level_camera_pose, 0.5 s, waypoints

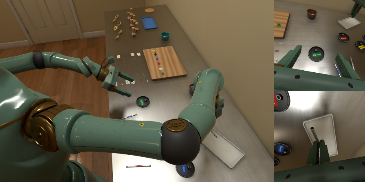R 239 613 386, 16 97 -19, 82 -2 57, 5. L -67 584 592, 84 53 -8, -10 0 -100, 88. Camera 691, -4 72 69, 100 6 0
R560653347516597481582498557005 L483646398584553492490500400088

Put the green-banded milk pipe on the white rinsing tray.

R569661339529588462580500560000
